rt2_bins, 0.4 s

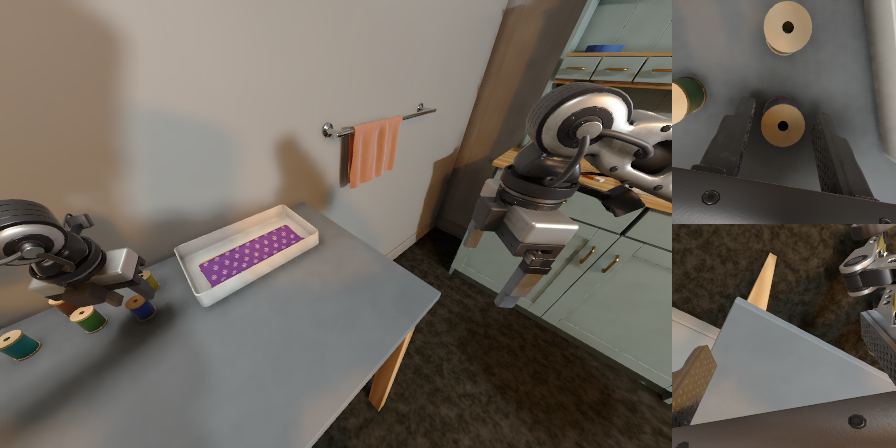R 330 -275 162, 0 0 -100, -97 23 0, 108. L 436 337 56, 27 5 -96, 15 -99 0, 43. Base. Camera 126 -12 421, 79 -11 -60, -14 -99 0

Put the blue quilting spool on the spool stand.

0 128 128 128 128 128 128 5 128 128 119 128 128 128 155 128 128 128
